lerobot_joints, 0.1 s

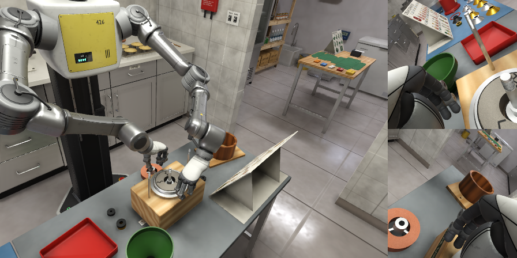R joints 70 38 -100 108 70 -25 -9, 510 18 162, 3 1 -100, -11 99 1, 35, tips 14 25 134, 26 76 135, 6 76 135, -11 43 71. L joints 55 25 -59 71 83 -55 -37, 689 18 161, -4 -2 -100, -19 98 -1, 35, tips 14 -25 134, 25 -76 135, 7 -76 135, -11 -43 71. Torso joints 888. Base. Camera 1099 -468 865, -53 64 -56, 72 69 10
{"right_j1.pos": 69.8, "right_j2.pos": 38.0, "right_j3.pos": -100.3, "right_j4.pos": 107.6, "right_j5.pos": 69.9, "right_j6.pos": -25.2, "right_j7.pos": -9.2, "right_grip.pos": 34, "right_thumb_x.pos": 14.4, "right_thumb_y.pos": 25.2, "right_thumb_z.pos": 134.1, "right_index_x.pos": 25.7, "right_index_y.pos": 76.3, "right_index_z.pos": 135.2, "right_middle_x.pos": 6.5, "right_middle_y.pos": 76.4, "right_middle_z.pos": 135.1, "right_ring_x.pos": -10.6, "right_ring_y.pos": 43.5, "right_ring_z.pos": 71.4, "left_j1.pos": 54.8, "left_j2.pos": 25.2, "left_j3.pos": -58.5, "left_j4.pos": 70.6, "left_j5.pos": 82.8, "left_j6.pos": -54.6, "left_j7.pos": -36.9, "left_grip.pos": 33, "left_thumb_x.pos": 14.4, "left_thumb_y.pos": -25.3, "left_thumb_z.pos": 134.1, "left_index_x.pos": 25.3, "left_index_y.pos": -76.1, "left_index_z.pos": 135.1, "left_middle_x.pos": 6.6, "left_middle_y.pos": -76.3, "left_middle_z.pos": 135.2, "left_ring_x.pos": -10.8, "left_ring_y.pos": -43.3, "left_ring_z.pos": 71.4, "t1.pos": 888.4, "forward.pos": 0.0, "left.pos": 0.0, "turn_left.pos": 0.0}

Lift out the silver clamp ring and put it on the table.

{"right_j1.pos": 69.6, "right_j2.pos": 37.7, "right_j3.pos": -100.3, "right_j4.pos": 107.1, "right_j5.pos": 69.8, "right_j6.pos": -25.1, "right_j7.pos": -9.4, "right_grip.pos": 34, "right_thumb_x.pos": 14.8, "right_thumb_y.pos": 24.8, "right_thumb_z.pos": 133.8, "right_index_x.pos": 25.7, "right_index_y.pos": 76.5, "right_index_z.pos": 135.2, "right_middle_x.pos": 6.5, "right_middle_y.pos": 76.4, "right_middle_z.pos": 135.1, "right_ring_x.pos": -10.6, "right_ring_y.pos": 43.4, "right_ring_z.pos": 71.9, "left_j1.pos": 54.5, "left_j2.pos": 25.1, "left_j3.pos": -58.6, "left_j4.pos": 70.5, "left_j5.pos": 82.7, "left_j6.pos": -54.4, "left_j7.pos": -37.1, "left_grip.pos": 34, "left_thumb_x.pos": 14.6, "left_thumb_y.pos": -24.8, "left_thumb_z.pos": 133.5, "left_index_x.pos": 25.3, "left_index_y.pos": -76.3, "left_index_z.pos": 135.1, "left_middle_x.pos": 6.9, "left_middle_y.pos": -75.8, "left_middle_z.pos": 134.8, "left_ring_x.pos": -10.8, "left_ring_y.pos": -43.0, "left_ring_z.pos": 71.4, "t1.pos": 888.3, "forward.pos": 0.0, "left.pos": -0.1, "turn_left.pos": 0.0}
